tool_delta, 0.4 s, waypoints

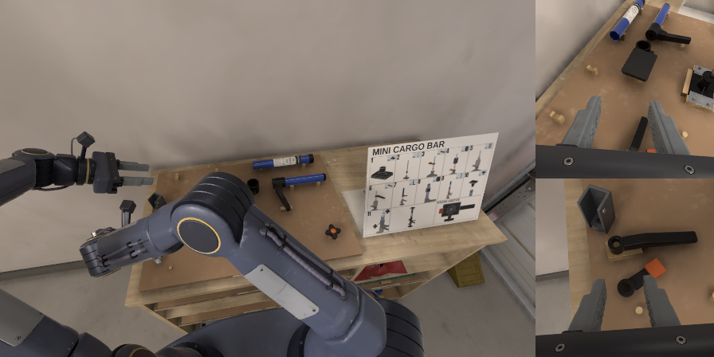R -334 632 342, -4 76 65, 100 0 7, 37. L -339 500 442, 73 55 41, 49 0 -87, 47. Base. Camera 724, 0 76 65, 100 0 0

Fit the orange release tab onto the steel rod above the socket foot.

R482500549500500500500 L500500500 B500500500
